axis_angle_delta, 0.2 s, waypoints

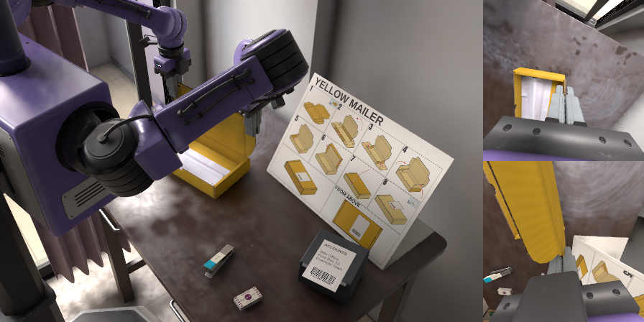R 536 -132 156, 0 0 -100, 100 3 0, 6. L 529 145 156, 0 1 -100, 100 2 0, 6. Base. Camera -250 -766 957, 56 48 -67, 65 -76 0

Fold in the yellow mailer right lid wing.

right position: 0.0 0.1 0.0; rotation: 0.87 -0.48 0.06 0.2; gripper: 0.0
left position: 0.1 0.0 0.0; rotation: -0.89 -0.34 0.31 0.3; gripper: 0.0
base: 0.0 0.0 0.0
